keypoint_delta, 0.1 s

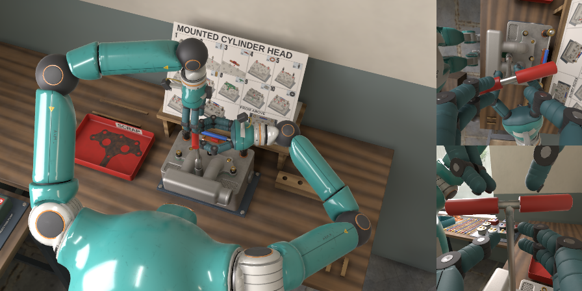R -74 1188 872, -100 0 -2, -2 -1 100, 22, tips 0 -20 145, 12 19 147, -12 19 147. L -76 1116 873, 0 100 0, 31 0 95, 37, tips 0 27 145, 12 -26 147, -12 -26 147. Base. Camera 1531, -2 82 58, 100 2 0

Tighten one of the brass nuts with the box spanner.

R500501500500499495500499504t500500500i500500500m500500500 L500500503471500497528500503t500500500i500501500m500499500 B500500500
